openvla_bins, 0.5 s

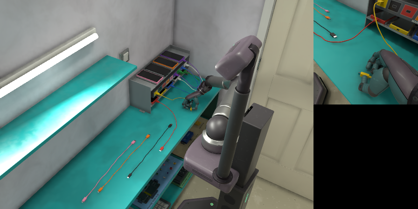R 220 37 2084, -9 97 24, -98 -13 12, 10, tips 18 29 106, 18 65 107, 6 44 74, -10 40 66, -22 39 59. Base. Camera 2165, 1 -77 -64

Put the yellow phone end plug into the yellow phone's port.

117 128 128 128 128 128 28 128 129 128 128 129 128 128 128 128 128 128 128 128 128 128 128 128 128
